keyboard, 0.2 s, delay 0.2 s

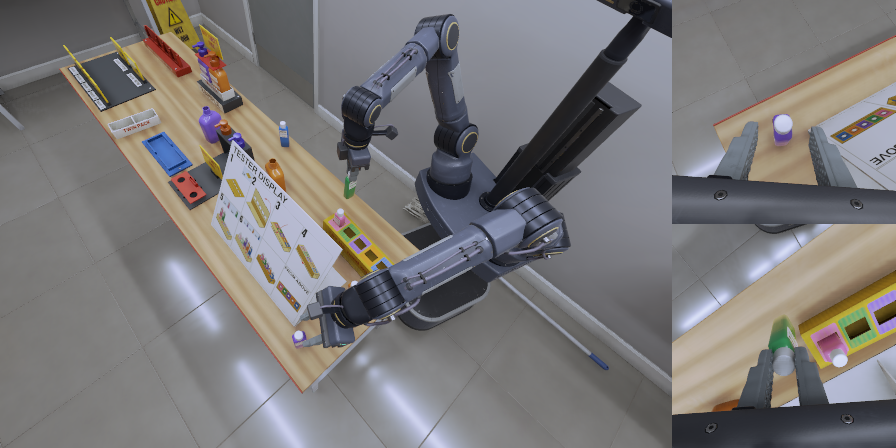R 78 655 569, 0 100 0, 23 0 -97, 19. L -28 698 151, -59 80 -10, -17 0 99, 46. Base. Camera 841, 4 85 52, 100 -5 0

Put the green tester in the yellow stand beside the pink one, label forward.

R> d11 r3 s20 e13 x6
